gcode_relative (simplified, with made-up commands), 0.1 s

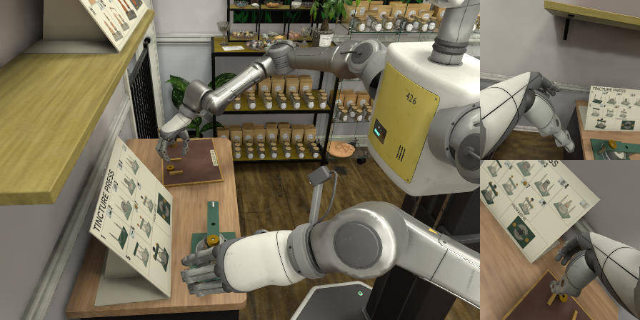R 661 -399 898, -1 0 -100, 94 34 -1, 44, tips 14 20 134, 26 81 135, 7 80 136, -11 44 71. L 563 311 1164, 16 -65 -74, -97 -24 0, 104, tips 9 10 133, 25 -112 135, 6 -113 135, -11 -113 131. Base. Camera 611 691 1600, -14 -82 -56, -99 15 2

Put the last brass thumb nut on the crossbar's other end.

T1 G91 G1 X4.7 Y-21.1 Z-7.7 A-0.3 B0.3 C-0.8 S44.4
